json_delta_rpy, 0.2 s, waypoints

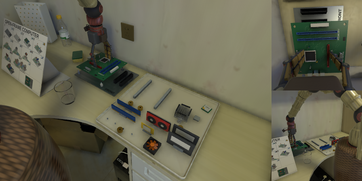R 719 12 861, -1 -1 -100, -94 33 1, 95. Base. Camera -2 -407 1379, 70 21 -68, 29 -96 0

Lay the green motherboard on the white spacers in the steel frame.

{"arm": {"position": {"x": 5.8, "y": 17.8, "z": -13.1}, "rotation": {"roll": 0.6, "pitch": -0.5, "yaw": 0.1}, "grip": 0.66}, "base": {"forward": 0.5, "left": -0.9, "turn_left": 0.0}}
